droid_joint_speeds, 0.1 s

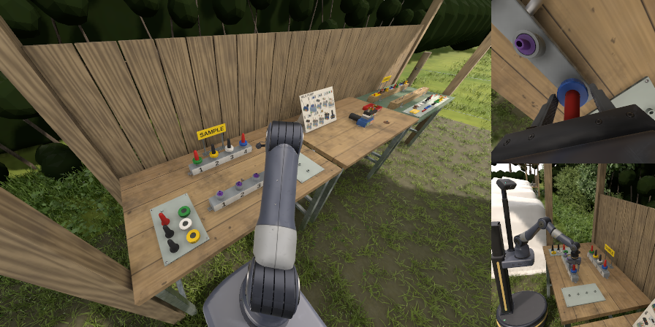R joints 42 58 55 0 68 -109, 501 -392 941, 0 1 -100, 92 -39 -1, 63. Torso joints 546. Base. Camera 11 106 1579, 62 -41 -67, -55 -84 0

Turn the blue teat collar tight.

[0.00, 0.00, 0.00, 0.01, 0.00, 0.78, 0.58, 0.000, 0.000, 0.000, 0.00]
